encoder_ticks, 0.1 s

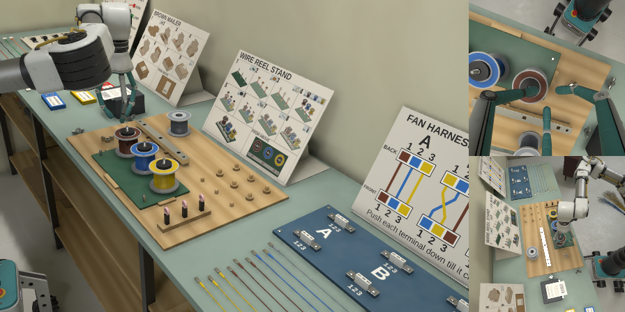R joints 112 30 -94 113 106 -88 -10, 523 -23 129, -4 2 -100, -5 100 2, 37, tips 0 -24 200, 21 12 199, -22 13 200. Torso joints 267. Base. Camera 295 -1312 747, 37 78 -50, 91 -40 5
3321,2386,981,3339,3257,1047,1939,37,0,-24,200,21,12,199,-22,13,200,267,0,0,2048

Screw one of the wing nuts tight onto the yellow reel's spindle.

3289,2332,990,3357,3218,1060,1745,30,0,-22,199,20,11,199,-21,12,200,268,0,0,2048
